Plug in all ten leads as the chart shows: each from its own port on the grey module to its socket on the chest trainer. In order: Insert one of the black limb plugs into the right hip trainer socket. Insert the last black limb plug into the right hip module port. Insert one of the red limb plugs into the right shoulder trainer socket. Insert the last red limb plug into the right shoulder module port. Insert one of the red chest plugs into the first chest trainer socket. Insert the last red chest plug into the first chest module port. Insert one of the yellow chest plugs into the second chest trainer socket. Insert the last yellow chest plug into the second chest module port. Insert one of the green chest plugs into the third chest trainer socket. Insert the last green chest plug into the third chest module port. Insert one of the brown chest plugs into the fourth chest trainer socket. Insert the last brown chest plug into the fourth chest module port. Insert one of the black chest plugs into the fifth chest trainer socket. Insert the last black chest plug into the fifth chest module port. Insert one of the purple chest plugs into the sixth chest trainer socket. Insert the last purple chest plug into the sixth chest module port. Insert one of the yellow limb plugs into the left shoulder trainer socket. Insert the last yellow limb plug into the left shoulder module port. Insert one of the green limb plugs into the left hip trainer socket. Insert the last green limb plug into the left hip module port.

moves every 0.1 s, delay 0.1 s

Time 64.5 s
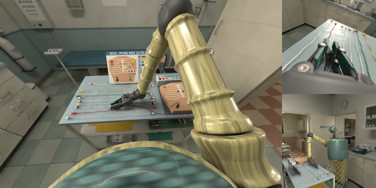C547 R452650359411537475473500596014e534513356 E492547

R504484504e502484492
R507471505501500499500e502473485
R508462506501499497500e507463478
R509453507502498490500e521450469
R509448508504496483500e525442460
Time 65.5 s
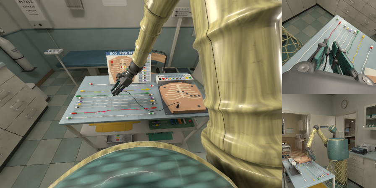C547 R461614366438572469453498588014e529475323 E492547

R516482511510473487500e491494488
R515486511511472488500e500495493
R515488511513472489500e500495493
R517490511514472491500
R519491510514472493500e499493489
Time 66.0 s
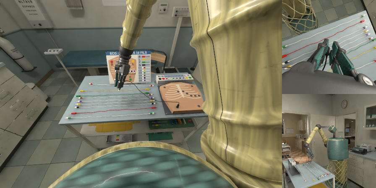C547 R468605372476590465416499555014e524471315 E492547

R519494510514472494500e510492492
R521495513515472496500
R522497513516472498500
R522498512516472499500
R523499512516473501500
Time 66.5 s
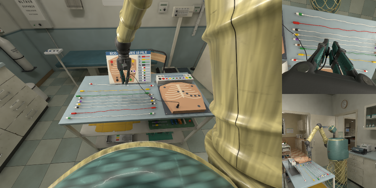C547 R478601378496598482401498510014e527466309 E492547

R524501514516473502500
R526502516515472504500
R525503516514472506500
R526503517514472507500
R527503518512472508500
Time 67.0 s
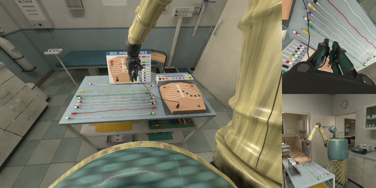C547 R492601387492599511411498454014e545461308 E492547

R527502518509472508500e571512520
R527502520507471508500e567517519
R526501521505470507500e563523520
R524501522503470505500e563530523
R524500523502470503500e562537525
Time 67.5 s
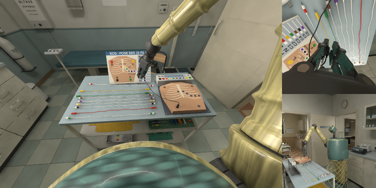C547 R506602397469594516449498414014e580469318 E492547

R525500525501470502500e557542525
R525499525500469501500
R524499525500469500500
R524500526500469500500
R526500528500469500500
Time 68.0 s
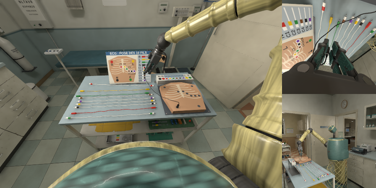C547 R519602411462592496506499400014e608491331 E492547

R532503532500471500500
R538507536500474500500
R539517536500483500500
R537529533
R529541526501499499500
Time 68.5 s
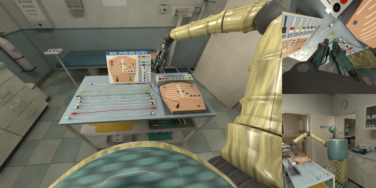C547 R537605429468592478553498415014e613511344 E492547

R521548519
R519542514
R522530511
R522515508
R518505505
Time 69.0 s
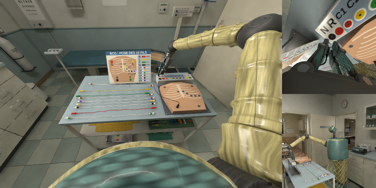C547 R551626440469592478554498416014e614525351 E492547

R510500502
hold
R499499500
hold
hold
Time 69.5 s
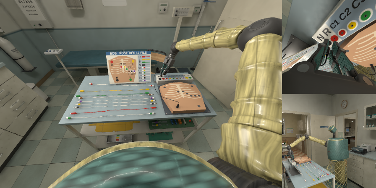C547 R557628441469593479553499415014e616527351 E492547

hold
R497503498
R495506496
R494507496499500500500
R495507496
R495508496
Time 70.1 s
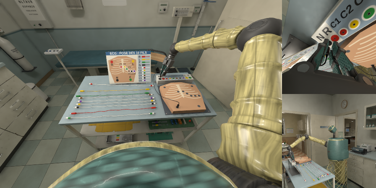C547 R555630440469592478553498415014e615527352 E492547

R496508497
R498507498
R499509499
R500512499
R501514500
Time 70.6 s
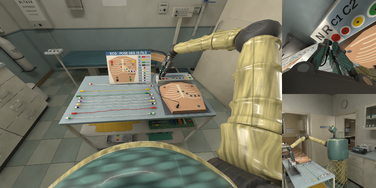C547 R554632440468592478553498415014e615528353 E492547

R501515500
hold
hold
hold
R502505500
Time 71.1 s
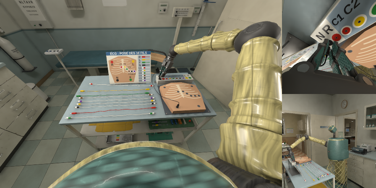C547 R553632440466591477553499415014e616530353 E492547

R502497500e501495497
R502493502
R501491503
R500493504500499500500
R500497504
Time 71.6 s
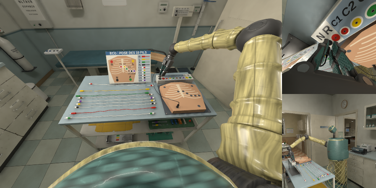C547 R554629440469592478553498415014e615528352 E492547

R501500503
hold
hold
hold
hold
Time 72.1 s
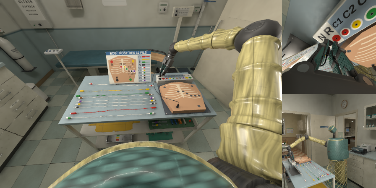C547 R554629441469592478554498416014e615528352 E492547

R501502499500500503500
R501505498499500505500
R501508498499501505500
R500508499
R500508499500500501500
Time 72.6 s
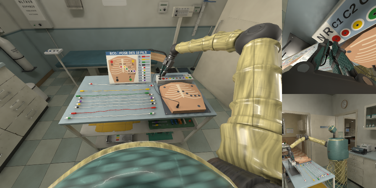C547 R555631441464590477554500416014e617531352 E492547

R499507499
hold
hold
hold
hold
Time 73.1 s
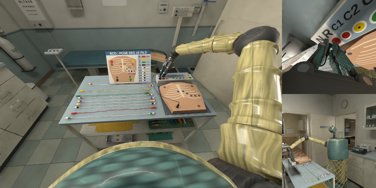C547 R555634441462590477554501416014e618533352 E492547

R500504500
R500506500
R500509500
R500511500
R500513500
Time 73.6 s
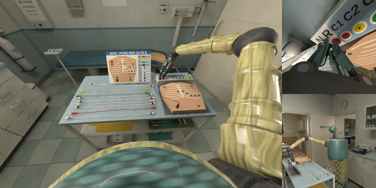C547 R555634441462589476554501416014e618534353 E492547

R499514500
R499513499500500499500
R499509499
R499506499
R499503499
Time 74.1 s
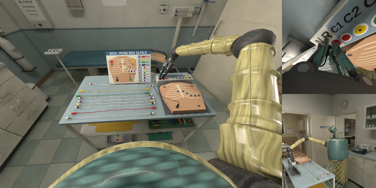C547 R555636441461589476554501416014e618535354 E492547

R499501499501500498500
R499499499501500498500
hold
hold
R499499500500500499510
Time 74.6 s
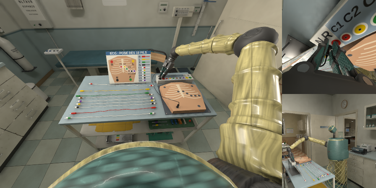C547 R555635441462590477554501416014e618534353 E492547

R499499500500500499507
R499499500500500500500
hold
R500495500
R502486501
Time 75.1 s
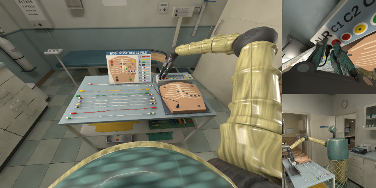C547 R555635441463590477554501416021e618534353 E492547

R504473502
R506461503
R507452501500501500500
R506445495500503500500
R500450482501505497500
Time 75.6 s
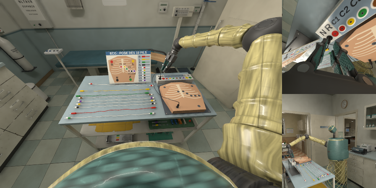C547 R558616442462590478552501415021e619526349 E492547

R491463465503507493500
R484478454505509488500e512456465
R480490450508509481500e497450467
R478498450509509476500e471440471
R476501450509509473500e455441477
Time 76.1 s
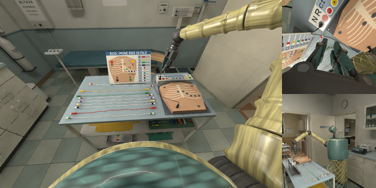C547 R553603423477597490540501408021e623503333 E492547

R475500450509509472500e452453485
R476501451509509471500e449465493
R476504452507510470500e445477503
R475506453506510470500e442488512
R474507453505509470500e441499521
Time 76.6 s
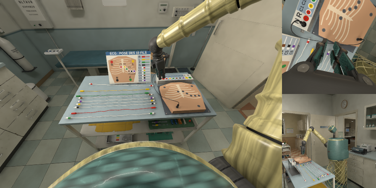C547 R540604393533594508521501402021e598480325 E492547

R474512453504509469500e439512532
R476519457503507470500e438526540
R478527465502505472500e430530537
R480531470501503474500e418529529
R482539472500502476500e413536525
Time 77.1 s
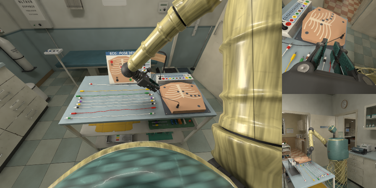C547 R529614370578563508509501400021e564486340 E492547

R484548476501501478500e417547525
R490552483501500484500e436550522
R495548490500500492500e460544518
R498536493e480532514
R499525495500500500500e490521509
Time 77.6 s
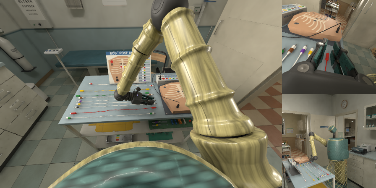C547 R524638360593537507508500400021e527509352 E492547

R499514498
R499505499
hold
hold
R502504499
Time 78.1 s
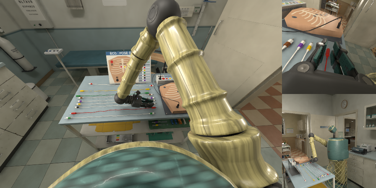C547 R523643360593537508508500400021e524515354 E492547

R505508498
R506509498
R506507498
R505507499
R505507500
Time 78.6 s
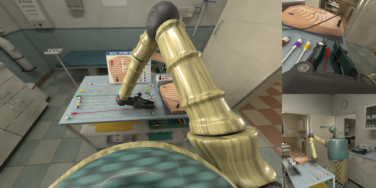C547 R526647359593537507508500400021e524517355 E492547

R504507500
R503506499e503505504
R501504499
hold
R501503500499499501490
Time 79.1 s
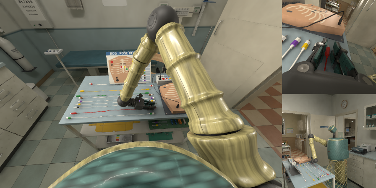C547 R527650359593537508508500400021e524520357 E492547

R501503500499499501490
R501503499500500501490
R501503499500501501486
hold
hold
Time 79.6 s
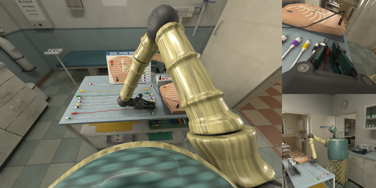C547 R527650359592537508509500400014e525519357 E492547

hold
hold
R502494499
R504484499
R506471500e515475491
R507462500500500501500e522467488
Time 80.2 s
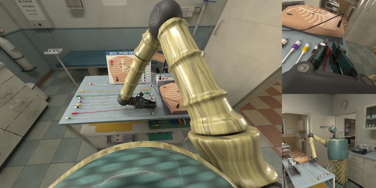C547 R529645359592538508508500400014e526516355 E492547

R511453501499500506500e538454481
R515449501499500512500e556447475
R520453501499500516500e572450473
R525460502499500518500e582459471
R528467503498501519500e581464465
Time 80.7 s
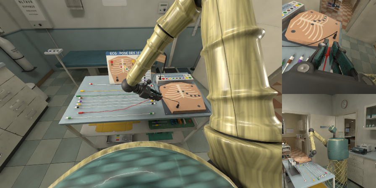C547 R536621360582556508509500400014e552492345 E492547

R534473502498501520500e569461453
R538477501498500521500e559459442
R544482502499500523500e559463436
R551489504498501525500e562472435
R551494514498500527500e561485442
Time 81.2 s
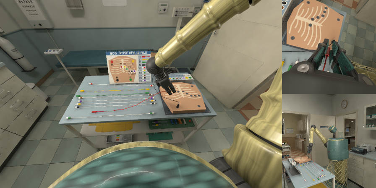C547 R558608361553585504508500400014e590471318 E492547

R543496529498500529500e558499457
R528495543498500530500e551511477
R511496552498500530500e543522496
R498497556499500530500e536529511
R491498557499500530500e532534521
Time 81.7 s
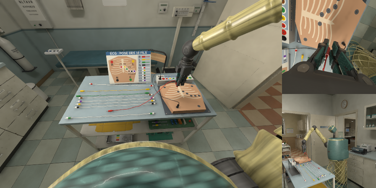C547 R573606379505600500508500400014e620473300 E492547

R489504557499501527500e529541530
R487514555500501521500
R488529544500500513500
R491544529500500506500
R493548514
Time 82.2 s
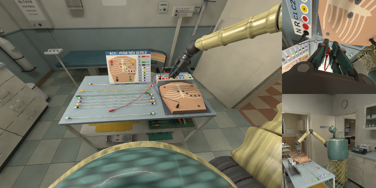C547 R567611408463593498507500400014e632495317 E492547

R495544504
R496534499501500500500
R497525497
R498515498
hold
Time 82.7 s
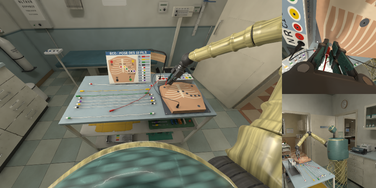C547 R566633412461592499506501400014e632507328 E492547

hold
hold
R499500499
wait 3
R499500500
hold
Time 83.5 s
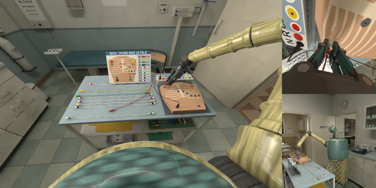C547 R566634412462592499507501400014e632507329 E492547

hold
R498500499
R496501497
R494503497501500500500
R495505498
R497506498
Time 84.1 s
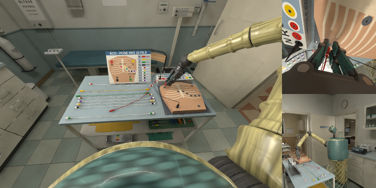C547 R564635411462592499507502400014e632507329 E492547

R499507499
R499506500
R499504500
hold
hold
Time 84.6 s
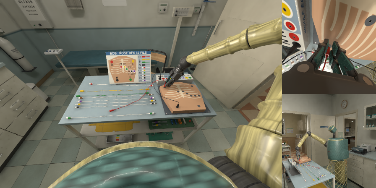C547 R564637411461592499507502400014e631508330 E492547

hold
R500502499
R500505499
R500507499
R500509500
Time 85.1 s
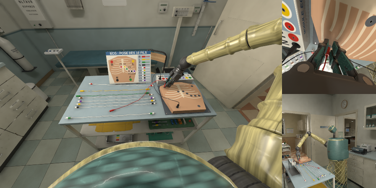C547 R564638411461592500507502400014e632509331 E492547

R500510500
R500511500
R500508499500500500500
hold
R500505499
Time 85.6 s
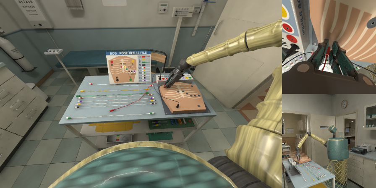C547 R564640411460592500507503400014e633511331 E492547

R500502500499500498500
R500499500
R499498499500500498500
hold
R500498500
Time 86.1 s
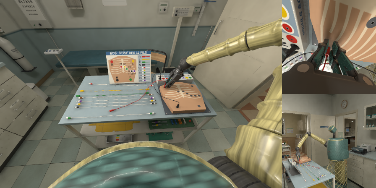C547 R564640411461592499506502400014e632510331 E492547

R500498500
hold
R500498499500500500510
R500498499500500500507
hold
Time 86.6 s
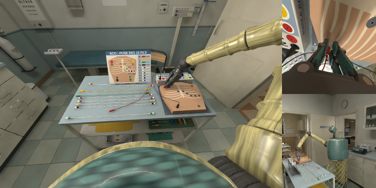C547 R564640411461592499507502400015e631509331 E492547

hold
R500498500
R501490500
R503479500
R505465500500500499500
